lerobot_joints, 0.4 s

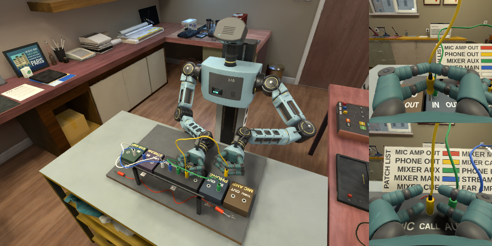R joints 39 -3 -53 77 -50 -56 161, 666 36 98, 100 0 -3, 0 -100 3, 23, tips 19 -19 109, 19 19 109, -19 19 109, -19 -19 109. L joints 45 49 -56 115 -19 -55 168, 638 194 158, 100 -1 -3, -1 -100 0, 0, tips 19 4 106, 19 -6 107, -19 -12 107, -19 12 107. Torso joints 573. Base. Camera 1132 319 777, -68 -40 -61, -48 88 -4
{"right_j1.pos": 38.9, "right_j2.pos": -3.0, "right_j3.pos": -52.8, "right_j4.pos": 77.2, "right_j5.pos": -49.7, "right_j6.pos": -55.6, "right_j7.pos": 161.0, "right_grip.pos": 20, "right_thumb_x.pos": 18.6, "right_thumb_y.pos": -19.3, "right_thumb_z.pos": 109.3, "right_index_x.pos": 18.6, "right_index_y.pos": 19.5, "right_index_z.pos": 109.1, "right_middle_x.pos": -18.6, "right_middle_y.pos": 18.9, "right_middle_z.pos": 109.2, "right_ring_x.pos": -18.6, "right_ring_y.pos": -19.0, "right_ring_z.pos": 109.3, "left_j1.pos": 45.1, "left_j2.pos": 49.3, "left_j3.pos": -56.3, "left_j4.pos": 115.0, "left_j5.pos": -18.7, "left_j6.pos": -55.5, "left_j7.pos": 168.3, "left_grip.pos": 0, "left_thumb_x.pos": 18.6, "left_thumb_y.pos": 3.7, "left_thumb_z.pos": 106.5, "left_index_x.pos": 18.6, "left_index_y.pos": -6.1, "left_index_z.pos": 107.0, "left_middle_x.pos": -18.6, "left_middle_y.pos": -11.8, "left_middle_z.pos": 106.8, "left_ring_x.pos": -18.6, "left_ring_y.pos": 11.7, "left_ring_z.pos": 106.9, "t1.pos": 573.2, "forward.pos": 0.0, "left.pos": 0.0, "turn_left.pos": 0.0}

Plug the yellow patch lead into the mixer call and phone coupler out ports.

{"right_j1.pos": 34.9, "right_j2.pos": -0.6, "right_j3.pos": -53.5, "right_j4.pos": 87.2, "right_j5.pos": -48.5, "right_j6.pos": -59.6, "right_j7.pos": 155.6, "right_grip.pos": 19, "right_thumb_x.pos": 18.6, "right_thumb_y.pos": -18.9, "right_thumb_z.pos": 109.3, "right_index_x.pos": 18.6, "right_index_y.pos": 18.5, "right_index_z.pos": 109.1, "right_middle_x.pos": -18.6, "right_middle_y.pos": 19.9, "right_middle_z.pos": 109.2, "right_ring_x.pos": -18.6, "right_ring_y.pos": -18.9, "right_ring_z.pos": 109.5, "left_j1.pos": 45.0, "left_j2.pos": 49.3, "left_j3.pos": -56.3, "left_j4.pos": 115.0, "left_j5.pos": -18.7, "left_j6.pos": -55.5, "left_j7.pos": 168.3, "left_grip.pos": 0, "left_thumb_x.pos": 18.6, "left_thumb_y.pos": -7.8, "left_thumb_z.pos": 96.0, "left_index_x.pos": 18.6, "left_index_y.pos": 11.1, "left_index_z.pos": 90.8, "left_middle_x.pos": -18.6, "left_middle_y.pos": 6.3, "left_middle_z.pos": 91.3, "left_ring_x.pos": -18.6, "left_ring_y.pos": -6.3, "left_ring_z.pos": 90.4, "t1.pos": 573.5, "forward.pos": 0.0, "left.pos": 0.1, "turn_left.pos": 0.0}
